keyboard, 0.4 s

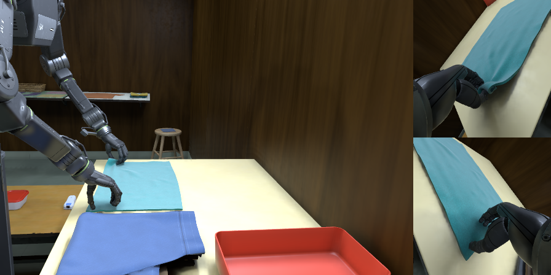R -283 437 964, 5 100 3, 81 -5 58, 45, tips 13 8 105, 18 66 105, 3 65 105, -11 66 102, -23 67 92. L -351 437 1368, 5 100 -2, -96 5 28, 5, tips 15 -37 99, 17 -54 103, 4 -56 103, -10 -61 102, -24 -62 91. Base. Camera 454, 1 23 97, 100 -4 0

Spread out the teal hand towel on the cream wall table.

R> x5 thumb 0 3 0 L> z4 thumb -2 15 8 index 0 -4 3 middle 0 1 2 ring 0 8 0 little 1 8 0
